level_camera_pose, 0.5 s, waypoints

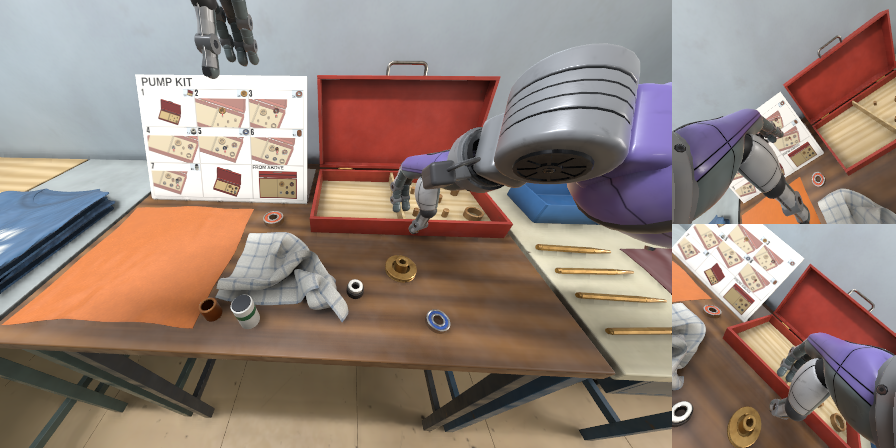R 120 234 289, -2 99 11, -21 -11 97, 34, tips 15 22 124, 24 71 125, 6 71 125, -10 40 66. L -127 29 340, 0 100 0, -5 0 -100, 96, tips 15 12 123, 21 -106 124, 4 -106 125, -13 -107 122. Base. Head 3 41. Camera 1152, 0 66 75, 100 0 0
R530559322498599511479489597034t500500500i500500500m500500500r500500500 L468507335500600500495500400096t500500500i500500500m500500500r500500500 B500500500 E500500

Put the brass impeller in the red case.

R531561316500600500487500599035m500499500r500500501
